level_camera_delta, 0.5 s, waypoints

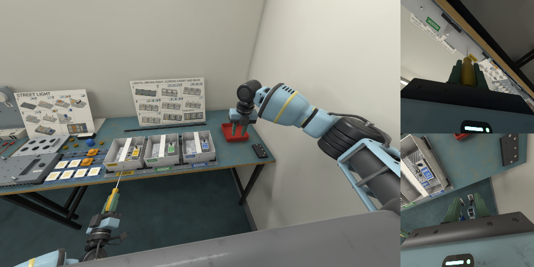R 181 424 476, -1 100 -1, 100 1 -2, 33. L -378 595 245, -13 0 99, -87 47 -12, 25. Base. Head -8 42. Camera 638, 0 67 74, 100 0 0

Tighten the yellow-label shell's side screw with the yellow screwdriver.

R501500501500500501500 L497500518500500501475 B501500500 E499499
